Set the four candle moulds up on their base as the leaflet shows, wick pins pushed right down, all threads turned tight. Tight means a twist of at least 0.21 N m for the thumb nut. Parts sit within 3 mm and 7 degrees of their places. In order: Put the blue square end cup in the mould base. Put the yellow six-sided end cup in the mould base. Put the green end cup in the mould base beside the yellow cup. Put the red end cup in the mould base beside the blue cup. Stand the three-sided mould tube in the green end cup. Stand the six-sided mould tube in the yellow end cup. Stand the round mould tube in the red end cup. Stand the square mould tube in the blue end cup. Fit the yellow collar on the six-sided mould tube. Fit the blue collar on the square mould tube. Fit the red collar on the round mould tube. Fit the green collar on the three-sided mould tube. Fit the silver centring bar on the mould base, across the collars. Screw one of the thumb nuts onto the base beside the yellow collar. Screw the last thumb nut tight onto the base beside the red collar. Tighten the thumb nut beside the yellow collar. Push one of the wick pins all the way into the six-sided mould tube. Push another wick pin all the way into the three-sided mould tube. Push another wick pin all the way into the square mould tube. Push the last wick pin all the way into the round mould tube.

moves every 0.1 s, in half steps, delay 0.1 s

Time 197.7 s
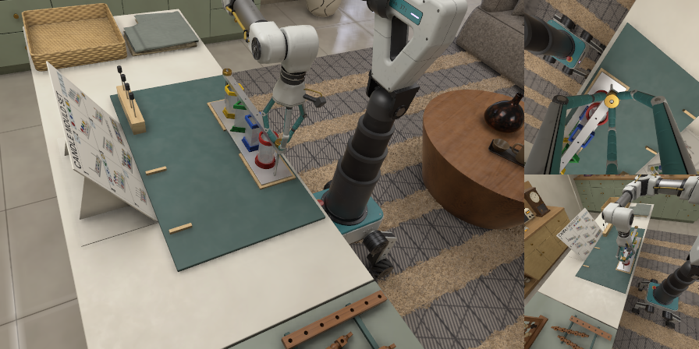C546 R532683457500600500410500457023t500482699i516509699m485510699e495609537

R502504499502646499500
R503504501502646499500
R504504499500646500500
R504504499500646500500t501515495i479486491m516488493
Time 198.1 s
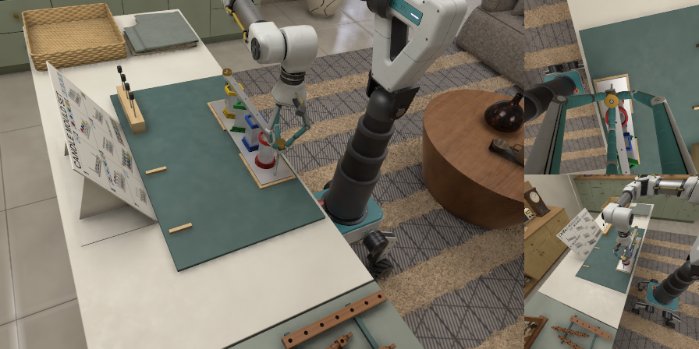C546 R532683457501600500406500534023t500482699i516508699m485510699e495609537

R504504499501646502500
R503504501500646500500e499498506
R503504498500646500500
R502504499500648500500
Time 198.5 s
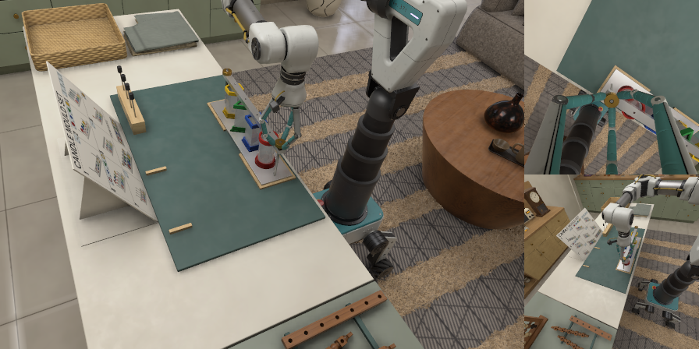C546 R532683457500600500458500591023t500481699i517508699m485509698e495610537

R502504499502648499500
R502504499502646499500
R503504498502646499500
R503504498500646500500
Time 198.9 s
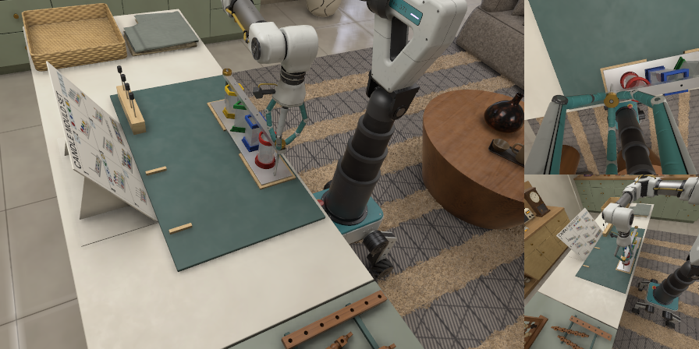C546 R532683457500600500535500594023t500481699i516508699m485509698e495611537

R502504499500646500500t501516495i478488491m515488494
R502504499500646500500e499498506
R502504499500646500500
R503504498500646500500
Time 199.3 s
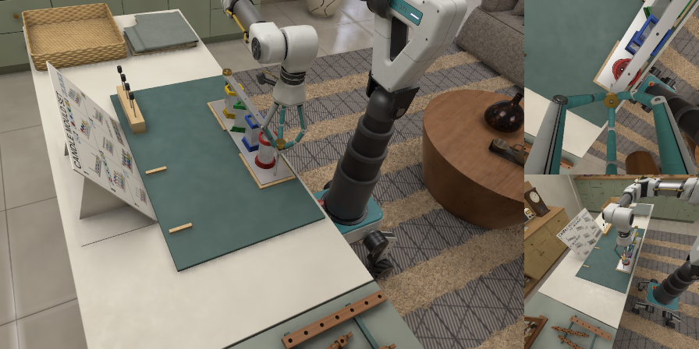C546 R532683457500600499591500541023t500481699i515509699m484508698e495612537

R503504498500646500500
R502504499502646499500t501516496i479486491m516489494
R502504499502646499500t501516496
R502504499500640500500t501512497i484489494m512492496
